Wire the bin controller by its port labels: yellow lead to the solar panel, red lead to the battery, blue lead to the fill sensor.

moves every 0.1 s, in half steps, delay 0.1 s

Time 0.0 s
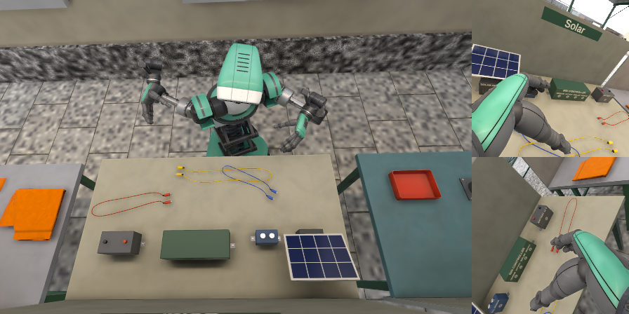C564 R407717409556535425418537456096t515488623i521606624m504606625r487607622l472604602e375767485 L538725382415550484489512599096t515512623i521394624m504394625r487393622l472396602e602778449

hold
R500496503 L499494501
R499484504e496488502 L499482504e494486500
R497472506499500499500e490474505 L497468506499500499500e490474505
R496460507e488460508 L498454509e488460510
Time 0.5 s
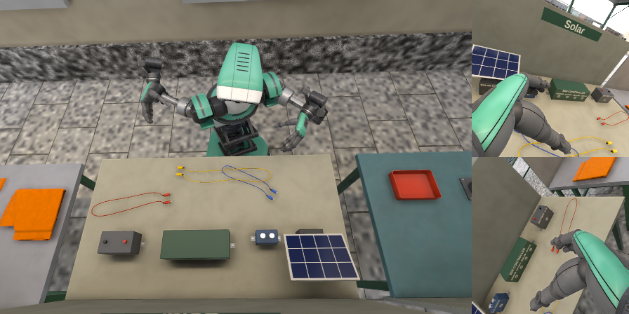C564 R407715410556535425418537456096t515488623i521606624m504606625r487607622l472604602e375766485 L538722382415550484489513599096t515512623i521394624m504394625r487393622l472396602e602777448

R497454506e488450508 L497450506e485454511
R499448501e488442508 L499448501500500500500e485450508
R500452500e489448509 L501454499e488454510
R500458500e489454509 L501460499e489458512
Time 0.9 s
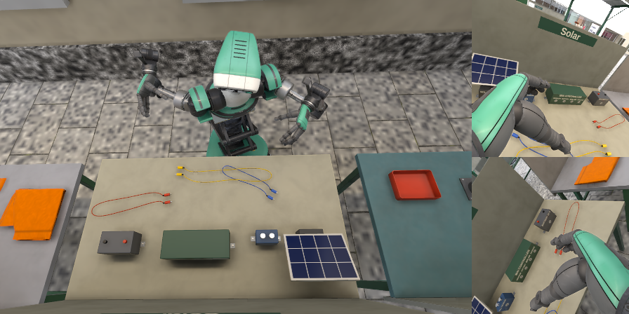C564 R407705411556535425418537456096t515488623i521606624m504606625r487607622l472604602e373755487 L537711384415551484490514599096t515512623i521394624m504394625r487393622l472396602e599767450

R500460500e489456509 L500462500e489460512
R500462500e489456509 L499462501e491460513
R500462500e491454510 L500462500e491458513
R501458499e491452510 L501460499e489456512
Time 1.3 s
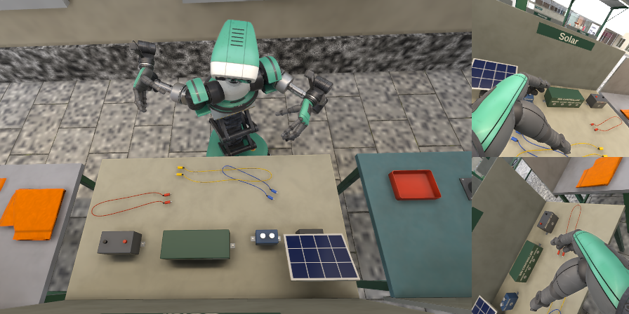C564 R407696411556535425418537456096t515488623i521606624m504606625r487607622l472604602e371745488 L537702384415551484490514599096t515512623i521394624m504394625r487393622l472396602e596757452

R501458499e490450508 L501458499e488456510
R501458499e490452508 L501460499e488458510
R500456497e490450508 L501460499e489456509
R500460497e492452509 L501462499e491458510
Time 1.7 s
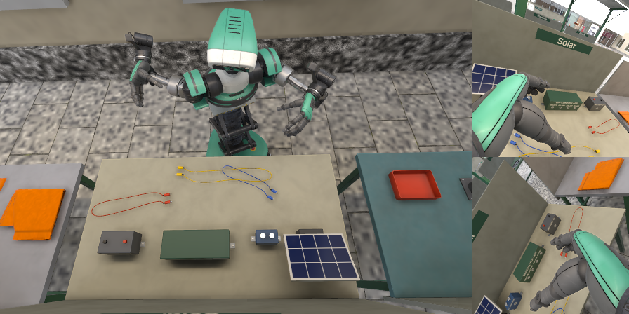C564 R407687411556535425418537456096t515488623i521606624m504606625r487607622l472604602e369734490 L537693383415550484490514599096t515512623i521394624m504394625r487393622l472396602e594748455

R501460499e493452507 L500460497e489456509
R501460499e492452506 L500462497e489458506
R500460497e493452505 L500462497e487460505
R501464496e493456507 L503468497501500501500e489464506
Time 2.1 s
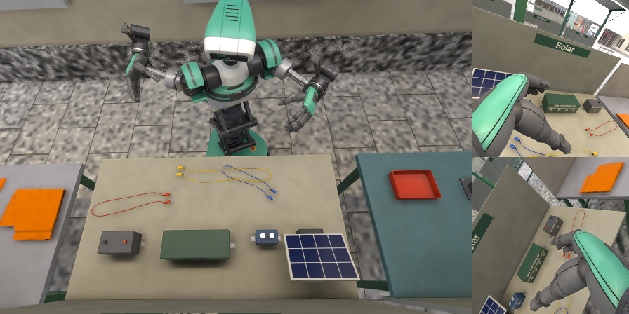C564 R407678410556535425418537456096t515488623i521606624m504606625r487607622l472604602e367724492 L537685383415551484490513599096t515512623i521394624m504394625r487393622l472396602e592739456

R503474497e493464507 L503478497e490472508
R503488497501500501500e496478504 L503490497e493486505
L500500497e496498499
hold
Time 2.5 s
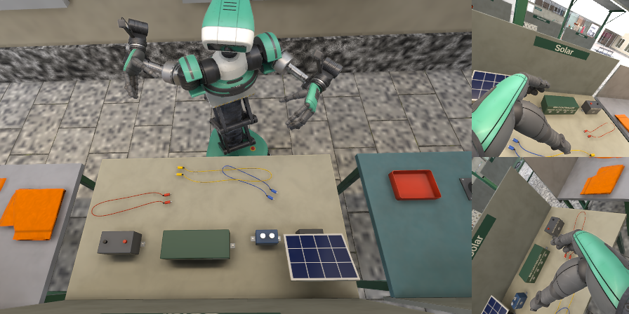C564 R407674410556535425418537456096t515488623i521606624m504606625r487607622l472604602e366716493 L538681382415550484490513599096t515512623i521394624m504394625r487393622l472396602e590733458

hold
hold
R499498501 L500496503
Lm500502500
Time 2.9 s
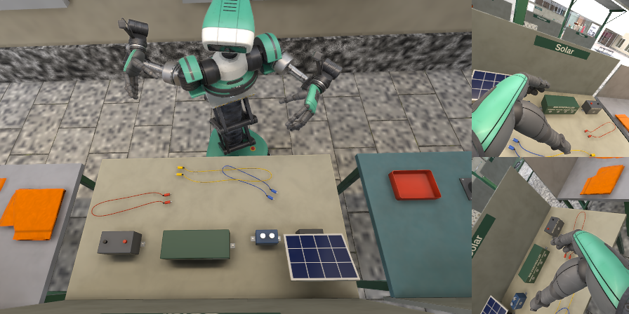C564 R407674409556536425418537456096t515488623i521606624m504606625r487607622l472604602e366716493 L538681382415550485490513599096t515512623i521394624m504394625r487393622l472396602e589733457

Li498500500m500519499r500511501l500502501
Li496500500m500544485r500542494l502524507
Li495500500m502555462r502563467l506554496
Lm502540457r503550448l507560468
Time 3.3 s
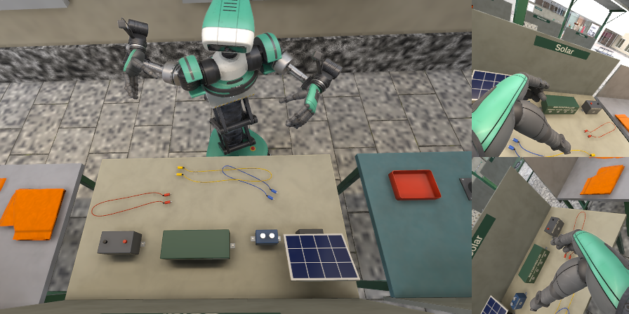C564 R407674409556535425418537456096t515488623i521606624m504606625r487607622l472604602e366716493 L538681382415550484490513599085t515512623i518395624m504429617r487424620l473412608e589733458

Li498500500m502517470l505537455
Ll501511465
Lm500501494l500500486
Lm500500495r500499495l500499494
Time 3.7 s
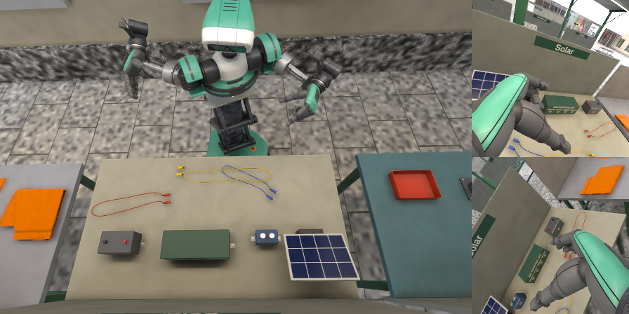C564 R407674409556535425418537456096t515488623i521606624m504606625r487607622l472604602e366716493 L538681382415550484490513599072t515512623i515395624m506457579r490461571l479462564e589733458

B501498496
B505493486
B510485472
B515478458
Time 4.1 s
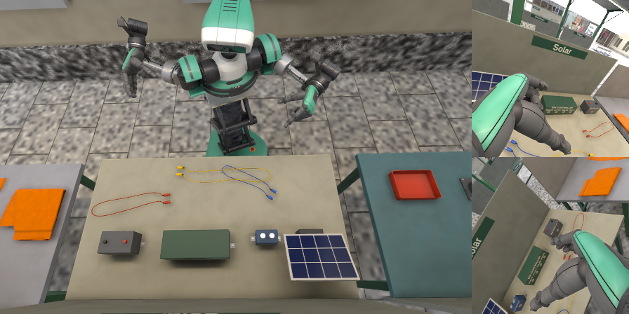C564 R405673411554535423417536458096t515488623i521606624m504606625r487607622l472604602e365716494 L534681380414550487492513599072t515512623i515394624m506457574r490460566l479461560e588733455

B518472446
L491502492501500499500 B521467437
B523463430
L497496503 B524461426
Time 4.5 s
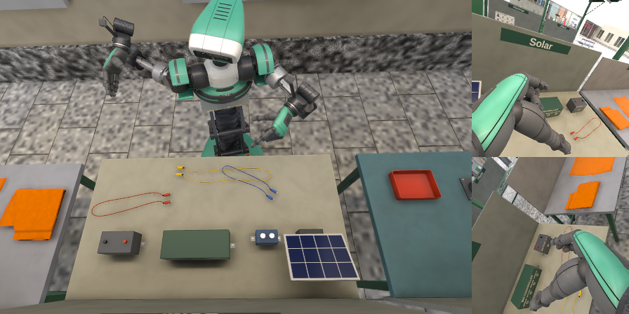C564 R381674412540536416411537473096t515488623i521606624m504606625r487607622l472604602e358716501 L504682359414550501509513599072t515512623i515394624m506457574r490460566l479461560e572733428

B524460425
B524461427
B523464431
B520468439
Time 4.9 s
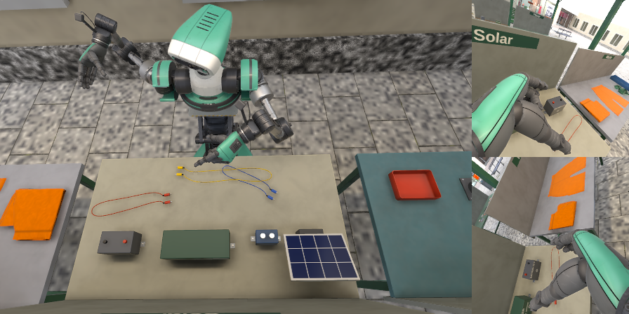C564 R352674420521536409407537493096t515488623i521606624m504606625r487607622l472604602e349716513 L460681343416550520530512594072t515512623i515394624m506457574r490460566l479461560e542733395

B517474449
B513480461
B509487474
B504494489
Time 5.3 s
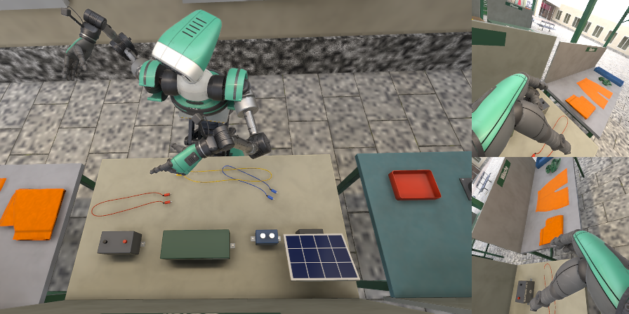C564 R334674430508535407407537506096t515488623i521606624m504606625r487607622l472604602e344716522 L431681337420551532543512589072t515512623i515394624m506457574r490460566l479461560e517733376

hold
hold
hold
hold
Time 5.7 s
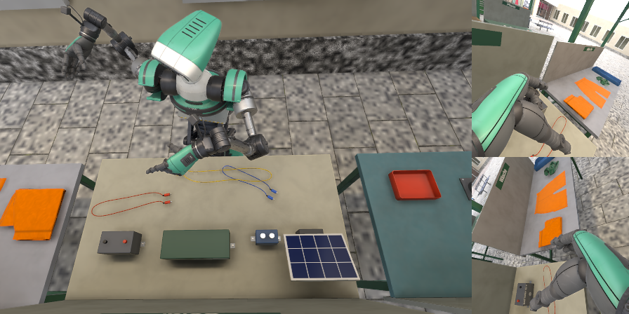C564 R335674431507535407407536507096t515488623i521606624m504606625r487607622l472604602e344716523 L430681338420550533544513589072t515512623i515394624m506457574r490460566l479461560e514733374

hold
hold
hold
hold
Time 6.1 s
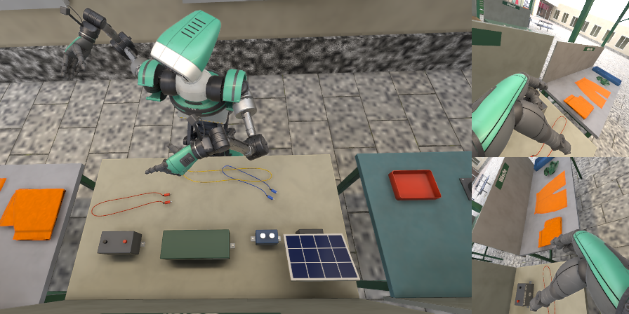C564 R334674431507535407407537507096t515488623i521606624m504606625r487607622l472604602e344716523 L429681337420550533544512589072t515512623i515394624m506457574r490460566l479461560e514733374

hold
L498538511500496494500t500498501i500502501
L493578523497490489500t500493502i500507502
L491604530497488486500t500488501i500512501
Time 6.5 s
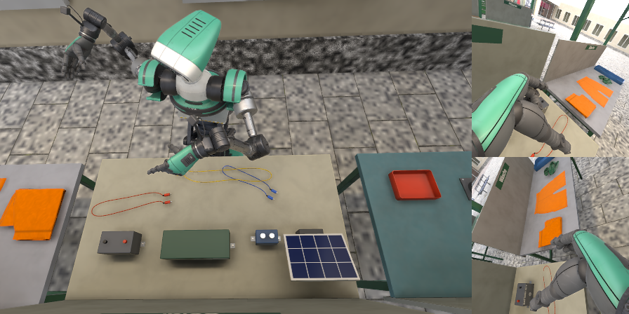C564 R334674431507535407407537507096t515488623i521606624m504606625r487607622l472604602e344716523 L429687339421553531542512590070t515511623i515396624m506457574r490460566l479461560e515735374

L493612534496486483500t500487500i500511500
L493620537498486482500t500490500i499508498
L490620537498486482500
L492620536499486480500t500499497i500503496
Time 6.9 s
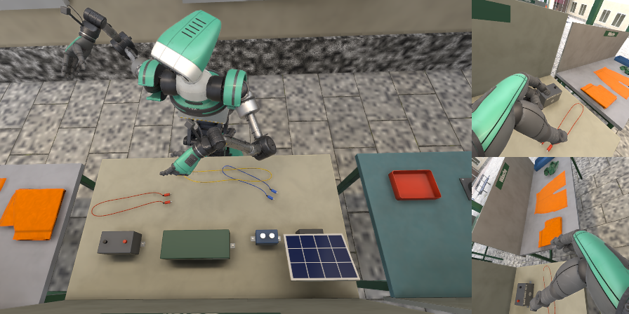C564 R334674431507535407407537507096t515488623i521606624m504606625r487607622l472604602e344716523 L428712346425562521534509594048t515496625i515410625m506457574r490460566l479461560e523748380

L490622534499488480500t500499497
L490622534499488480500t500496498i500503499
L490622534499488480500t500491501i500508500m500500498r500500498l500500498
L489622533501486482500t500500498i500499500m500499500r499500500l501500500
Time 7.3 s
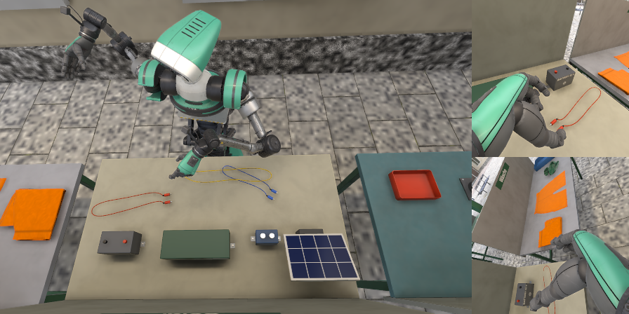C564 R334674431507535407407537507096t515488623i521606624m504606625r487607622l472604602e344716523 L426738353432573513525506597043t515493622i515414622m506457574r490460566l479461560e530757388

L486622530501486482500t500499501i500501499m500499500r500500499
L486622530501488482500t501495501i501505499m500500498r500500498l500500498
L487622532501488482500t500503499i500498499m500500501r500500501l500500501e497532524
L492620539502486480500t497503497i500495500r500500501l500500501e495532526
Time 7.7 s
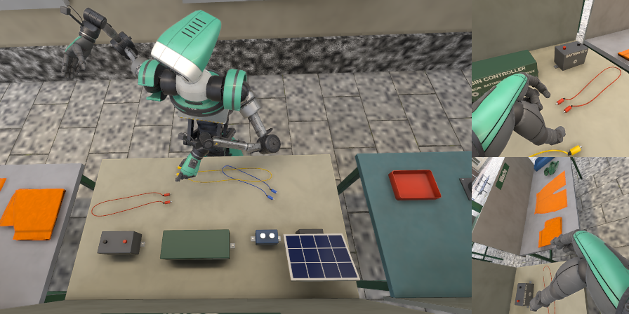C564 R334674431507535407407537507096t515488623i521606624m504606625r487607622l472604602e344716523 L423765360441581507517503599036t516489624i515419621m506456573r490460564l479461558e531765395

L496614540501488482500e491534527
L495598536501490484500e490532526
L495578526502492489500
L499542513501496493500
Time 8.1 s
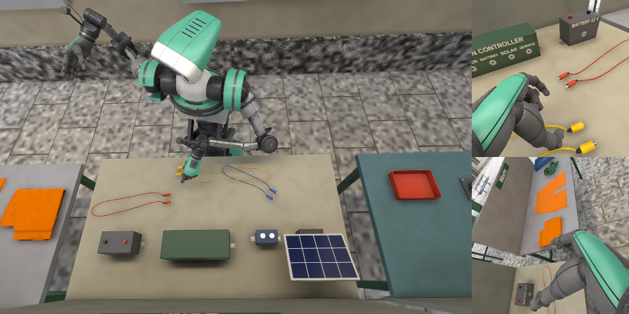C564 R334674431507535407407537507096t515488623i521606624m504606625r487607622l472604602e344716523 L423788367451587504508501600044t512493621i515413621m506456575r490460566l479461560e530772401

L499516504
L500500500t502501500
Lt503501500
hold
hold
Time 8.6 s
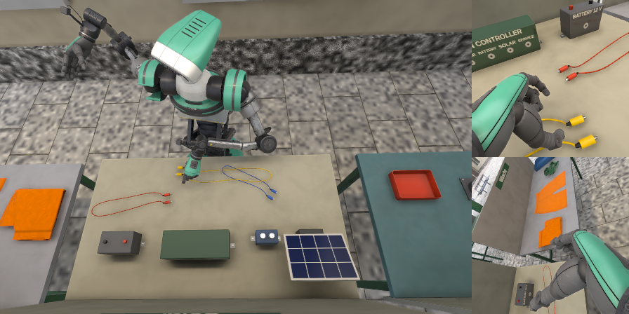C564 R334674431507535407407537507096t515488623i521606624m504606625r487607622l472604602e344716523 L423792368453588503507500600044t515494620i515413621m506456575r490460566l479461560e529774402

L499498499
hold
hold
hold
L484512499500498500500
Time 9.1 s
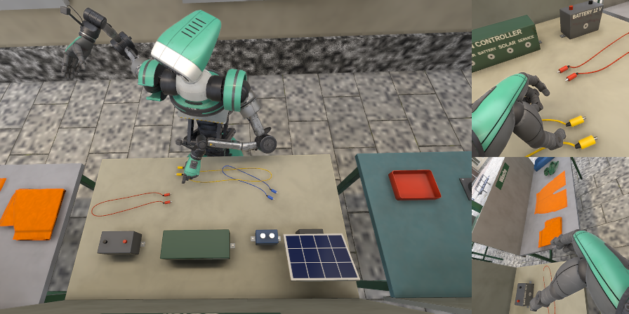C564 R334674431507535407407537507096t515488623i521606624m504606625r487607622l472604602e344716523 L422792368453588503507500600045t515494620i515413621m506456575r490460566l479461560e529774402

L466526499
L457536499
L460538499
L473534500
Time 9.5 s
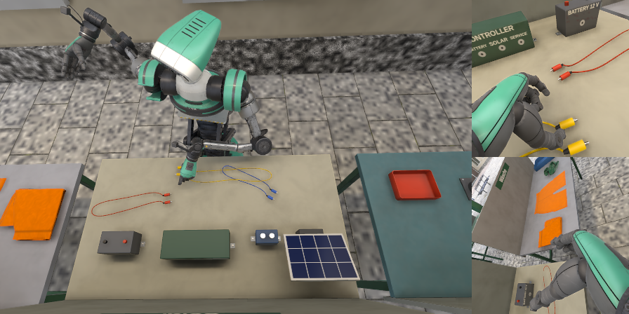C564 R334674431507535407407537507096t515488623i521606624m504606625r487607622l472604602e344716523 L415798368453588503507500600045t515494620i515413621m506456575r490460566l479461560e523777402

L483526501500498500500
L493516502
hold
hold
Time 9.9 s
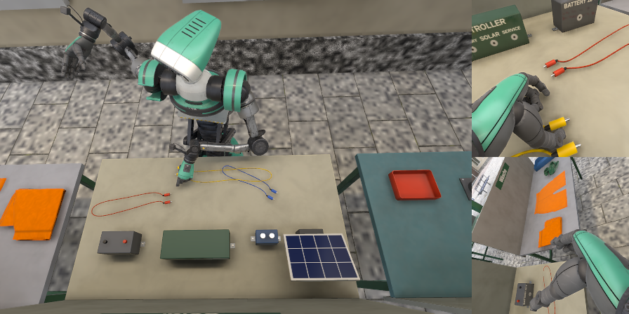C564 R334674431507535407407537507096t515488623i521606624m504606625r487607622l472604602e344716523 L412802368453588503506500600045t515494620i515413621m506456575r490460566l479461560e519780403

hold
L500502500
L500506500
L500510500
L500512500
L500512500
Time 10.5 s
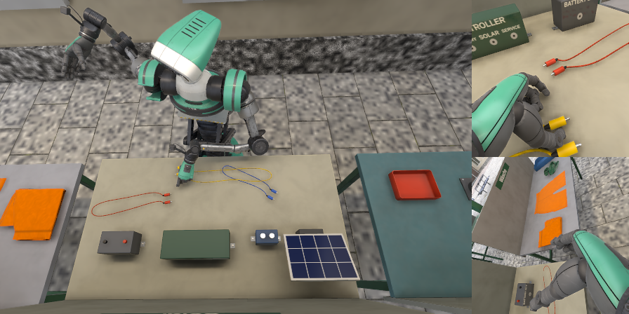C564 R334674431507535407407537507096t515488623i521606624m504606625r487607622l472604602e344716523 L412804368453588503506500600045t515494620i515413621m506456575r490460566l479461560e520780403

L500500500t498500500
hold
Lt497500500
hold
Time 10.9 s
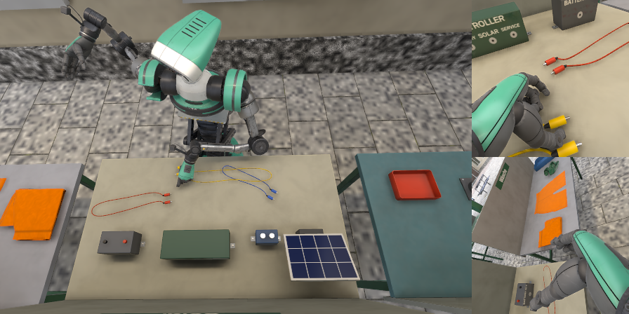C564 R334674431507535407407537507096t515488623i521606624m504606625r487607622l472604602e344716523 L412804368453588503506500600045t515494620i515413621m506456575r490460566l479461560e520780404

Lt498499500
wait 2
L501496499t497499500
L501490499t499498498i500502497
L498492496t501497498i500502500
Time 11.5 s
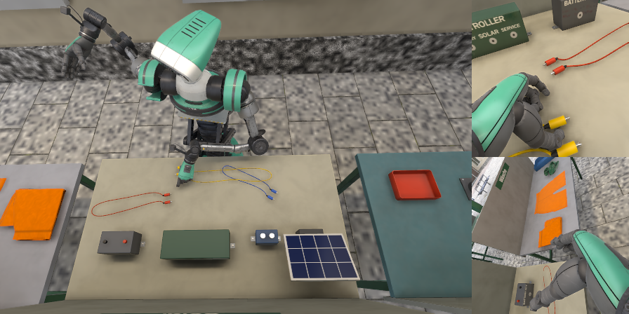C564 R334674431507535407407537507096t515488623i521606624m504606625r487607622l472604602e344716523 L412804368453588503506500600044t513493620i515413621m506456575r490460566l479461560e520780404

L495500493t502493499i500507500m500500498r500500499l500500499
L495506490t502498495i500503494m500501500r500500501l501500500
L495508490t501497497i500501499r500499500l501500500
L495508490t500497500i500502500m500500499r500500498l500500499
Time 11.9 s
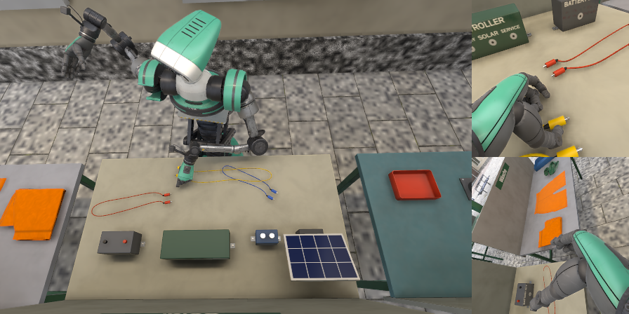C564 R334674431507535407407537507096t515488623i521606624m504606625r487607622l472604602e344716523 L412804366453588503506500600036t515488616i515419617m506457574r490460566l479461559e519780403

L497508492t500495499i500505499m500500497r500500497l500500498
L498508496500498500500t500495499i500506498m500500497r500500497l500500497
L499508501500496500500t500495498i500505498m500500497r500500497
L500506506500494500500m500500497r500500497l500499498
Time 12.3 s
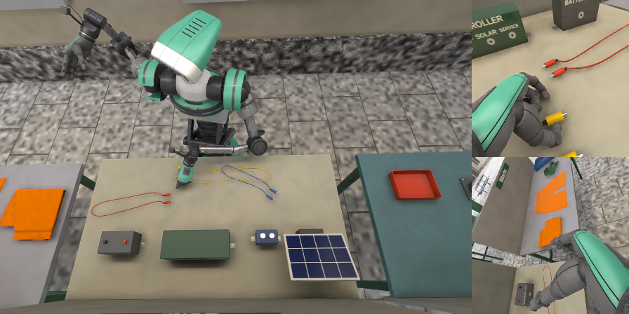C564 R334674431507535407407537507096t515488623i521606624m504606625r487607622l472604602e344716523 L411805365453588502505500600029t516484615i515423616m506457571r490460563l479461557e518780403

L502508507499494499500t500496499i501503499m500500497l500499498
L503510506500494500500t500496499i501503499m500500497r500499498
L505510507500494500500t500496499i501504498l500499498
L503508508501494499500t499496499i500504498m500499498r500499498
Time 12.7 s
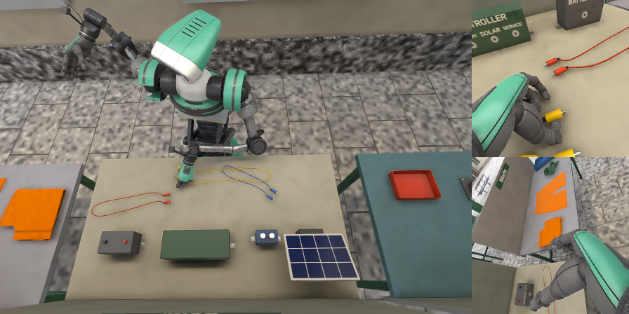C564 R334674431507535407407537507096t515488623i521606624m504606625r487607622l472604602e344716523 L411806366452588500501501600024t517480613i517426615m506456567r490459560l478460555e518781404

L503508508501494499500t499496498i500504498m500499498l500499498
L502508507500494500500t498497498i500503498r499499498
L502506507500496500500t498497498i500503498m500500498
L503508508t500489491i502511490
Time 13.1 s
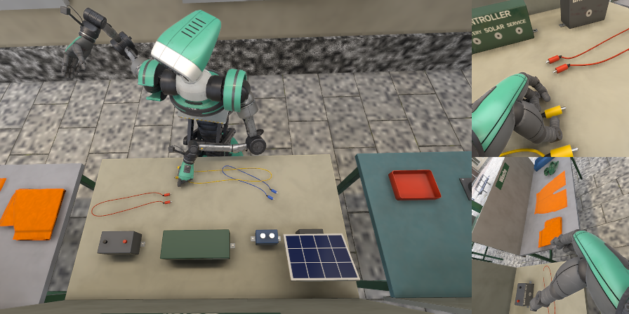C564 R334674431507535407407537507096t515488623i521606624m504606625r487607622l472604602e344716523 L411807367453588498497500600017t517475611i517431612m506455565r490458558l478459553e517782406

L502510510t502485490i503515490r500499499l500500499
L502508507m500499499r500499498
Lt501494498i501504499
Lt500498500i500502501m500500499l500499499
